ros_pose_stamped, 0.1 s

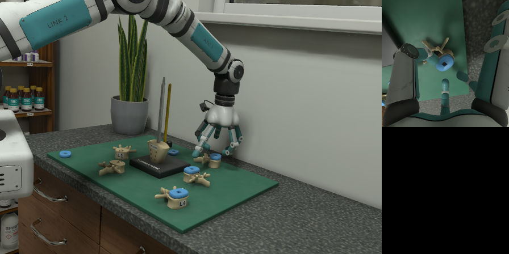R 726 150 61, 0 2 -100, 64 -77 -1, 49, tips 0 -33 134, 113 -37 129, 19 27 134, -19 27 133, -113 -36 129. Base. Camera 87 -687 391, 52 82 -24, 85 -51 10
pose: {position: {x: 0.7257, y: 0.1500, z: 0.0615}, orientation: {x: -0.940, y: -0.340, z: -0.005, w: 0.010}}
gripper: {position: 0.0495}
thumb: {thumb_x: 0.0000, thumb_y: -0.0325, thumb_z: 0.1338}
index: {index_x: 0.1131, index_y: -0.0366, index_z: 0.1290}
middle: {middle_x: 0.0193, middle_y: 0.0265, middle_z: 0.1335}
ring: {ring_x: -0.0193, ring_y: 0.0265, ring_z: 0.1332}
little: {little_x: -0.1127, little_y: -0.0365, little_z: 0.1291}
base: {forward: 0.0000, left: 0.0000, turn_left: 0.000}

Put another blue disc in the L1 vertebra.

pose: {position: {x: 0.7211, y: 0.1579, z: 0.0673}, orientation: {x: -0.974, y: -0.227, z: -0.002, w: 0.008}}
gripper: {position: 0.0498}
thumb: {thumb_x: 0.0000, thumb_y: -0.0328, thumb_z: 0.1339}
index: {index_x: 0.1130, index_y: -0.0365, index_z: 0.1293}
middle: {middle_x: 0.0195, middle_y: 0.0270, middle_z: 0.1337}
ring: {ring_x: -0.0195, ring_y: 0.0270, ring_z: 0.1333}
little: {little_x: -0.1128, little_y: -0.0363, little_z: 0.1296}
base: {forward: -0.0001, left: -0.0001, turn_left: 0.000}
